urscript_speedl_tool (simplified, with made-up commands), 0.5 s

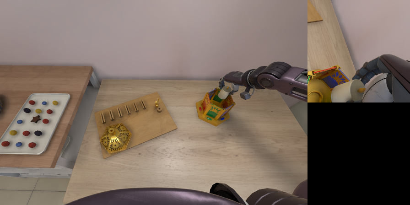R 318 451 372, 16 98 9, -50 0 87, 30, tips 12 17 105, 20 60 105, 5 60 106, -9 36 47, -18 35 42. Base. Head 0 56. Camera 631, 0 83 56, 100 0 0

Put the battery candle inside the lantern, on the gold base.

speedl(in_tool([0.021, -0.002, 0.097, -0.02, 0.00, 0.02]), a=5)
rq_move(205)
set_thumb([0.002, 0.000, 0.000])
set_index([0.000, 0.000, 0.000])
set_middle([0.000, 0.000, 0.000])
set_ring([0.000, 0.000, 0.000])
set_little([0.000, 0.000, 0.000])
set_base([0.000, 0.000, 0.000])
set_head([0.00, 0.00])
